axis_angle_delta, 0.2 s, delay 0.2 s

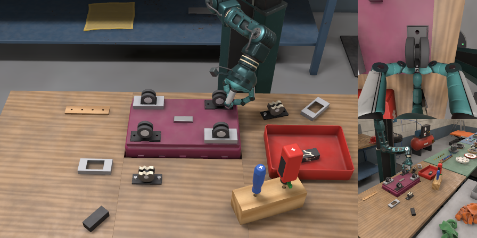R 241 297 59, 16 -12 -98, -92 -39 -10, 9, tips 0 -14 136, 12 7 136, -9 5 135. Base. Camera 1012 1067 1096, -41 -57 -72, -80 59 -1

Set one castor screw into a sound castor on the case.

position: 0.0 0.0 0.0; rotation: 0.66 0.75 0.00 5.2; gripper: 0.7; thumb: 0.0 0.0 -0.1; index: -0.1 -0.1 -0.1; middle: -0.1 0.0 0.0
base: 0.0 0.0 0.0
